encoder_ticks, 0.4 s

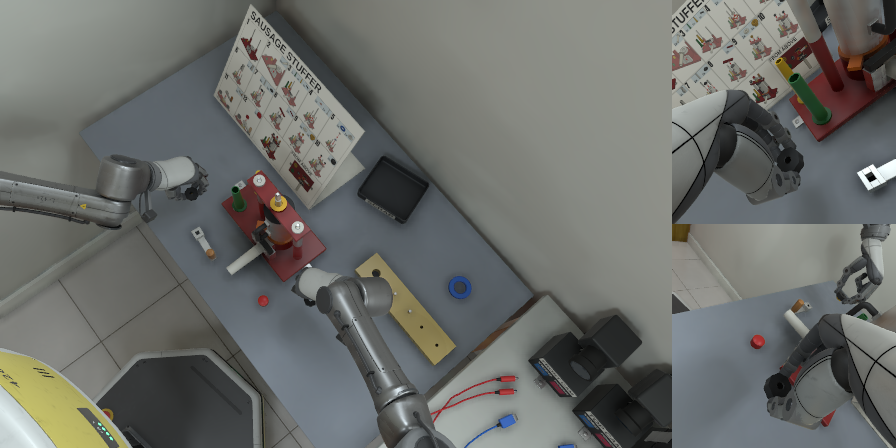R joints 48 39 -81 91 92 -42 -58, 511 -88 86, -1 0 -100, -24 97 0, 12, tips 15 30 134, 17 69 135, 7 48 68, -11 47 60. L joints 12 53 -58 104 6 -41 59, 511 290 92, -1 1 -100, -97 24 1, 20, tips 16 -32 134, 26 -70 135, 6 -67 135, -11 -47 60. Torso joints 911. Base. Camera 321 -219 1340, 27 15 -95, 65 -76 7
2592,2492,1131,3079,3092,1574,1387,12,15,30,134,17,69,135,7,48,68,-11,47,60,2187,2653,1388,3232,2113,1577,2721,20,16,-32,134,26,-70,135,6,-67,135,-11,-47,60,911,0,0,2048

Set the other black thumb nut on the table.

2530,2458,1120,3016,2998,1673,1491,0,15,51,128,20,48,128,7,48,68,-11,47,60,2162,2611,1382,3095,2088,1717,2674,5,15,-52,128,24,-58,132,6,-61,133,-11,-47,60,911,0,0,2048
